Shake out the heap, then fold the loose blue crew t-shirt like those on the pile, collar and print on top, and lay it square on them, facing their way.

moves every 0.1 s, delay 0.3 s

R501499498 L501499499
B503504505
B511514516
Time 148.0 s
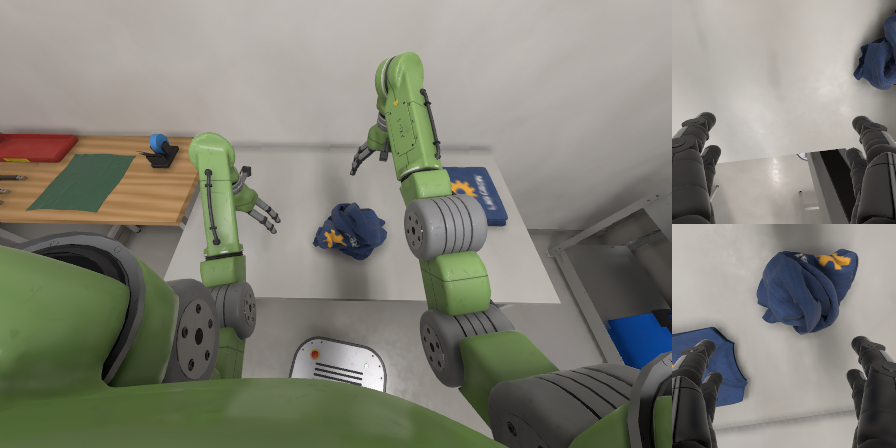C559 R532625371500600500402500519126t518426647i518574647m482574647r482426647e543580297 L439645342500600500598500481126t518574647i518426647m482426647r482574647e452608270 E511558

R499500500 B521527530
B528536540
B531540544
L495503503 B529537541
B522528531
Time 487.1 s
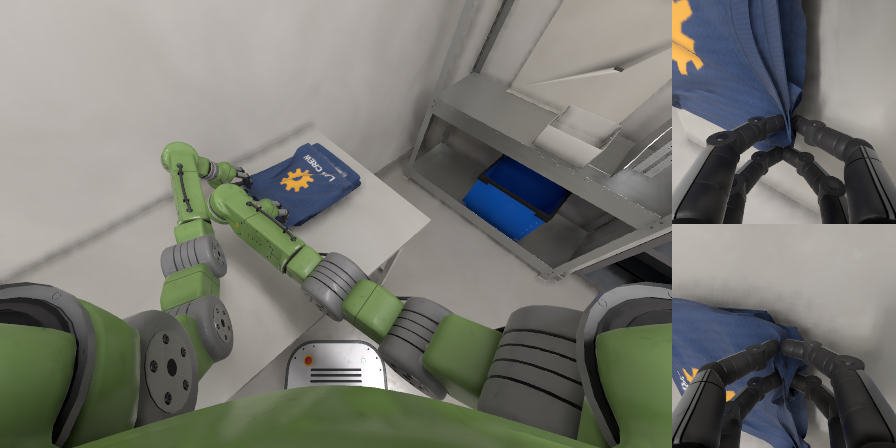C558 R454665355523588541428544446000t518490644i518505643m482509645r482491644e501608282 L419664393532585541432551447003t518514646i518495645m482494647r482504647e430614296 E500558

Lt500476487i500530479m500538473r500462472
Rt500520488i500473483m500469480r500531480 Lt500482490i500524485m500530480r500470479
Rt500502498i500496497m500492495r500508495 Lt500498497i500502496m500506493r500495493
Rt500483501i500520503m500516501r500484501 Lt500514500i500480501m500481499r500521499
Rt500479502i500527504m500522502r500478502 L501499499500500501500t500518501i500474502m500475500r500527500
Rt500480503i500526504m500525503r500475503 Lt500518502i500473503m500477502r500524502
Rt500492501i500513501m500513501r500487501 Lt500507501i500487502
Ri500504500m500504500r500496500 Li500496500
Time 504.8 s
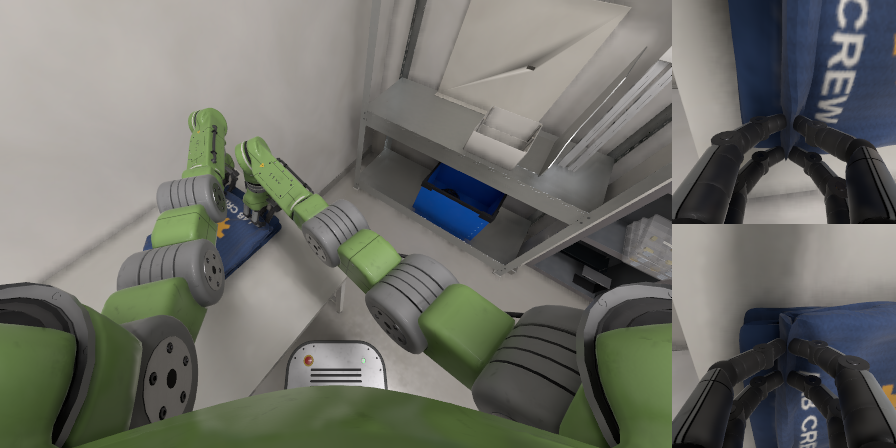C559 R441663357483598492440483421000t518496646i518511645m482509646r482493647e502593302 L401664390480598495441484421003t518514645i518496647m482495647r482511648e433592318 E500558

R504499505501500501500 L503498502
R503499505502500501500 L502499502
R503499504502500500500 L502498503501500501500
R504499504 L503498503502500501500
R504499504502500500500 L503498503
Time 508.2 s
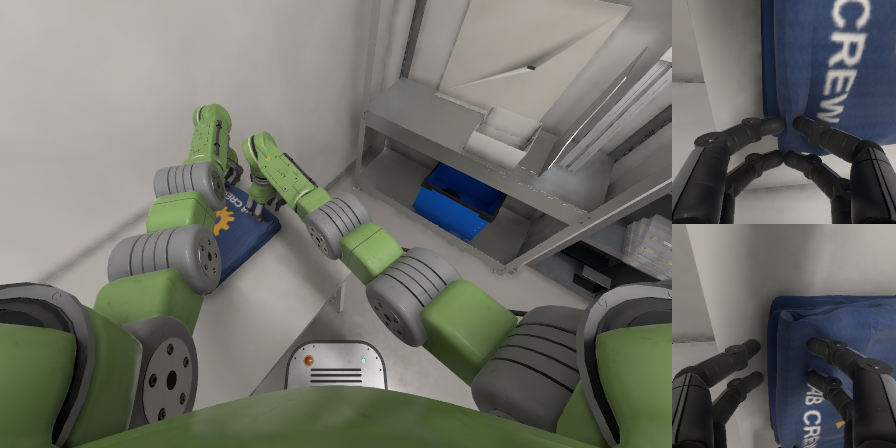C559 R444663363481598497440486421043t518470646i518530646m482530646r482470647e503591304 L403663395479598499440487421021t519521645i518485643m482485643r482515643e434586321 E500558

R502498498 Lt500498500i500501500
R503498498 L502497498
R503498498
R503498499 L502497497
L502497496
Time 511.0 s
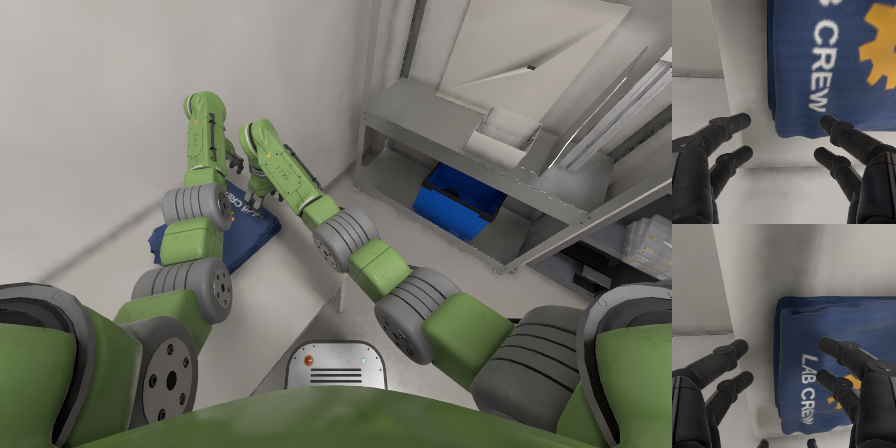C559 R448649362482598505439493421078t518453647i518546647m482546647r482454647e508598298 L406648392480598508440494421077t519547647i518454647m482454647r482545647e437596312 E500558

R523488490503499501500t500487501i500516500m500516500r500484500 L488481461506498499500t500517500i500483500m500483500r500517500
R523489489503499501500t500492500r500490499 L486482457506498499500t500509499i500489499
R524491489503499501500t500493499 L484484454506498500500t500504500
R524492490503499501500t500497499 L483486453506498500500t500501500
R524493490503499501500 L483490454506498499500
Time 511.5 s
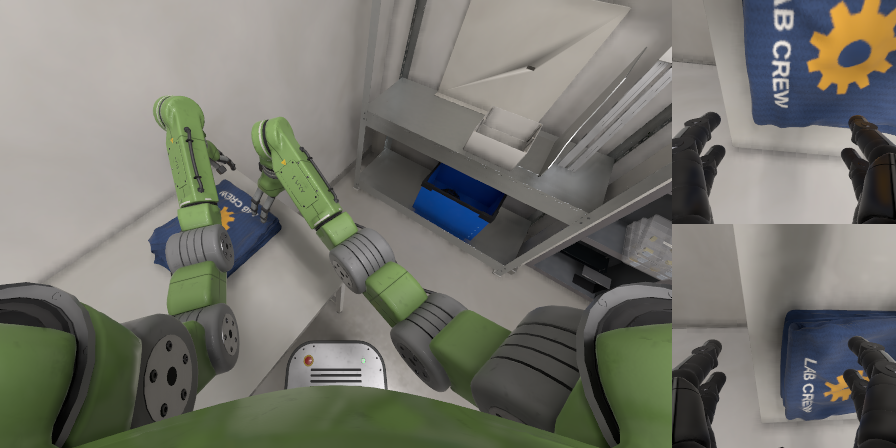C559 R457643358479597510441496420126t518430648i518572647m482572647r482428647e514604293 L402639377480596519442504419126t519573647i518428647m482428647r482572647e436606298 E500558

R523493490503499501500 L483492455506498499500
R521494491503499501500 L484494457505498500500
R519494492502498501500 L486496459504498500500
R519494492501497501500 L487498460503498499500
R519494492500497501500 L488498461502497499500
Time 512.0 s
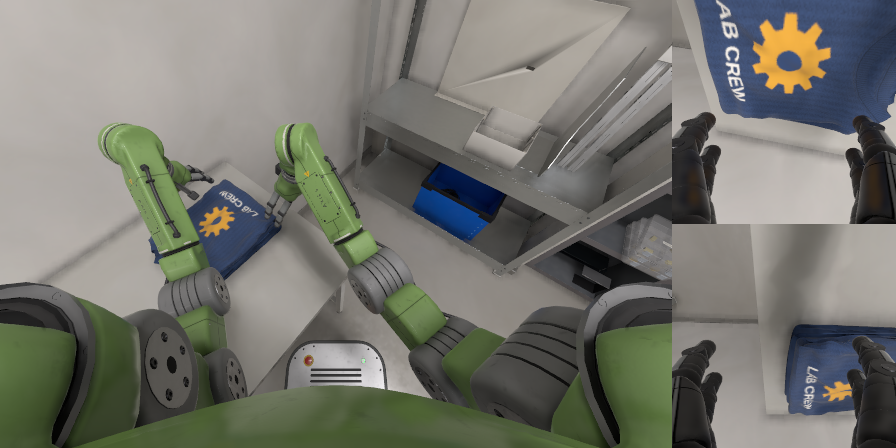C558 R469639354477596516442500419126t518426647i518574647m482574647r482426646e522610286 L393632354480593531445515418126t519575647i518426646m482426647r482574647e436614278 E500558

R518495492500497500500 L488498461502497499500
R518494492500497500500 L488499461502497499500
R518494492500497501500 L488499460502497499500e505507480
R517494491500497501500e511499493 L488498460502497500500
R517495492500497501500e510497491 L488498461502497500500e504503490
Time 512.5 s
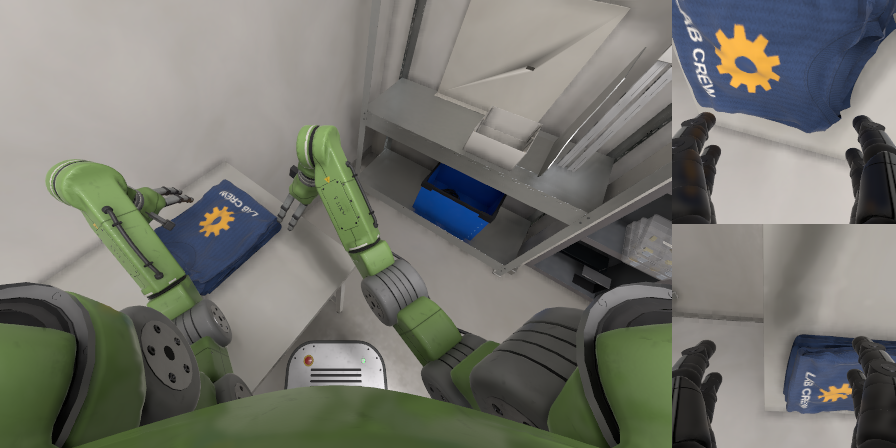C558 R478636350474595517446500416126t518426647i518574647m482574647r482426646e529612281 L386631334480591536448521417126t519575647i518426646m482426647r482574647e438618263 E500558

R517495492501497500500e506498495 L488498461502497499500e507502484
R517496492500497500500e509500493 L488499460502497499500e504501491
R516495492500496501500e509498492 L488499460502498500500
R516495492500496501500 L488499460503498500500
R516495492500497501500 L488499460503497499500
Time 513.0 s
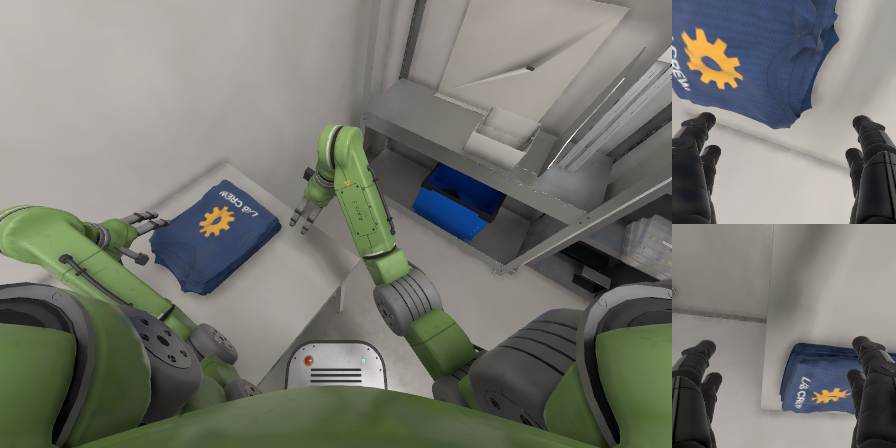C558 R487634346472595516451500413126t518426647i518574647m482574647r482426646e534613277 L380631314479590539453526416126t519575647i518426646m482426647r482574647e441621253 E500558

R516496492501497501500 L488499460502497499500
R515497493501497501500 L488499460502497499500
R515497493500497500500 L487499460502497500500
R515497493500497500500 L487499460502497500500
R514497492500497501500 L487499459502497500500
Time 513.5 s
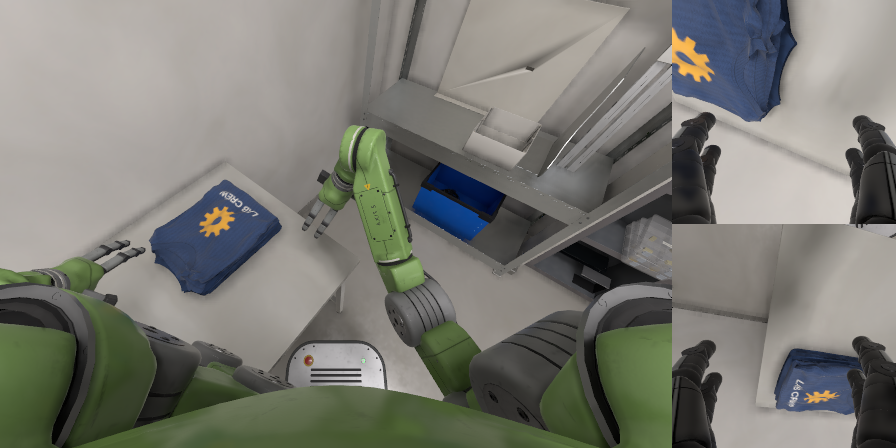C558 R495632343468594516457500410126t518426647i518574647m482574647r482426646e539612272 L373630293478588543457531415126t519575647i518426646m482426647r482574647e445622247 E500558

R514498492500497501500 L487499458502497499500
R513498492500496501500 L487499458502497499500
R512498493501496501500 L487499460502497500500
R510499494 L490500467502498500500
R508500496500499500500 L493500476
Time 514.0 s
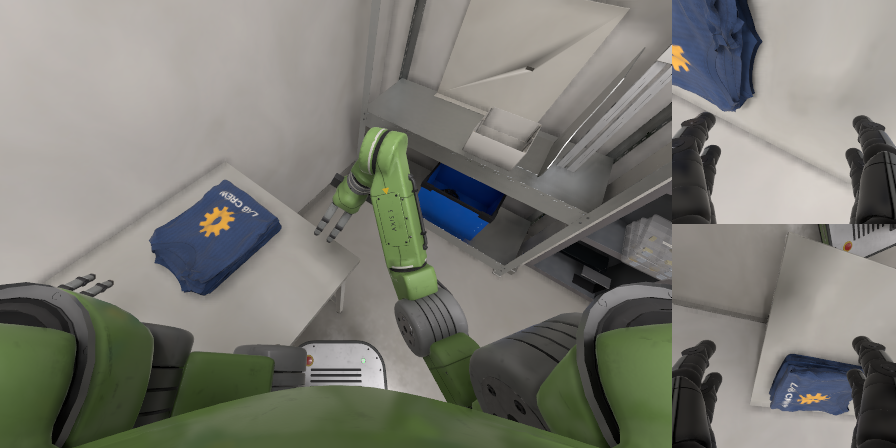C558 R502630339466593514462500407126t518426647i518574647m482574647r482426646e544612268 L365630270477586546462536415126t519575647i518426646m482426647r482574647e443619244 E500558

L497499487500499500500
R502500499500499500500 L499499496
hold
hold
hold
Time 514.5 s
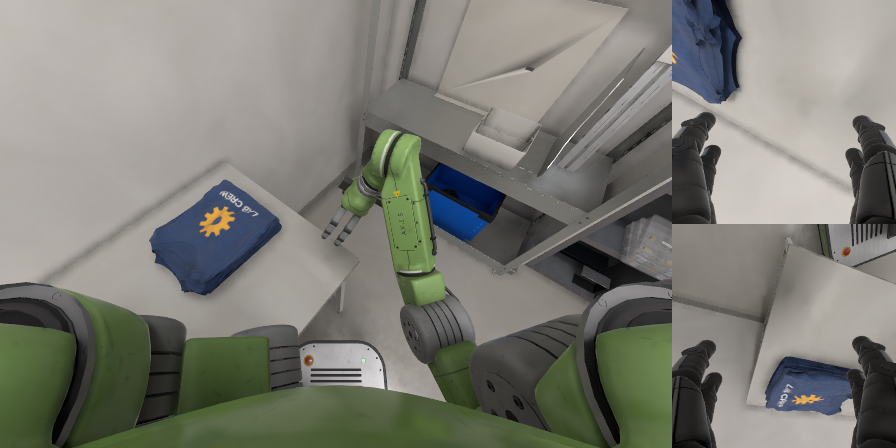C558 R505630337465593513465500406126t518426647i518574647m482574647r482426646e545612266 L361630260476585548464538415126t519575647i518426646m482426647r482574647e441617242 E500558

hold
L501500500
R500500500 L500500501
L500500502
R500500500
hold
